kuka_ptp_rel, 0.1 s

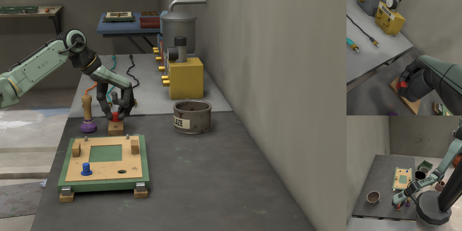R joints -46 18 94 -17 -80 27, 530 412 40, 0 0 -100, 95 30 0, 12, tips 19 38 148, 31 69 150, 8 69 150, -13 48 72. Torso joints 685. Camera 645 -1110 517, 4 95 -31, 100 -4 -2

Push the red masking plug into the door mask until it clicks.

PTP_REL {A1 -0.09, A2 0.22, A3 1.06, A4 0.01, A5 -1.23, A6 -0.30}
GRIP(0.0)
